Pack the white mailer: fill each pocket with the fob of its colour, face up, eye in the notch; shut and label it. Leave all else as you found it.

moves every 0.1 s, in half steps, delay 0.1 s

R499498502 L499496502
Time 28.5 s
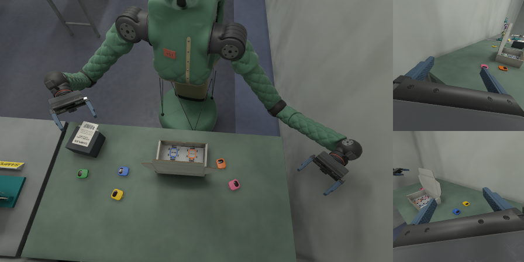C567 R391674326558507419421479442110e327763449 L617696277420507441443520580110e633768404

R499494502 L499492502
R497482503e501486498 L498480501e501484498
R497468503e502470501 L497466503e499468498
R499456504e501458498 L499452504e499458498
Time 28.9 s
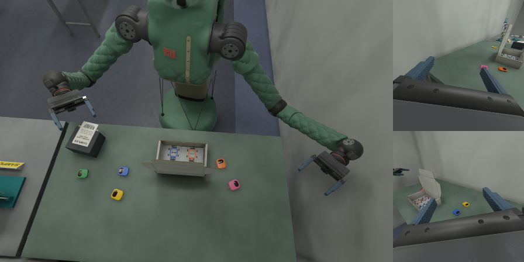C567 R391671326558507419421479442110e327759449 L617692277420507441443520580110e633765404

R499448504e496454491 L499446502e503454495
R499448502e497456489 L499448502e504454493
R498454501e500456494 L498452501e501456496
R498456501e501458498 L498452501e501456498
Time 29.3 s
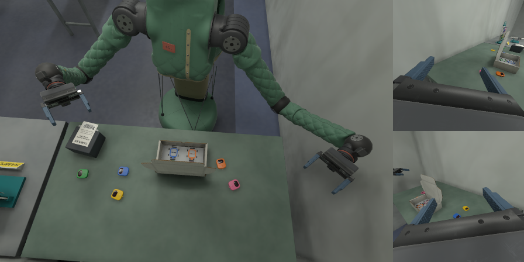C567 R391660326558507419421479442110e326749447 L617682277420507441443520580110e633755404

R497458503e501460498 L499456504e499458498
R499456504e501460496 L499454504e499458498
R499458502e501460498 L498456501e499458498
R499456502e501458498 L498454501e501456496
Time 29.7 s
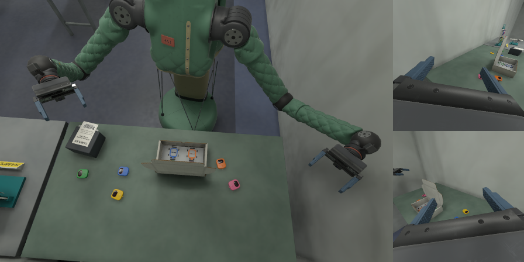C567 R391651326558507419421479442110e326740448 L617672277420507441443520580110e633746404

R497458503e502460499 L499456502e499458498
R497468503e507468504 L499466504e496464501
R498480501e507478506 L499478504e496476501
hold
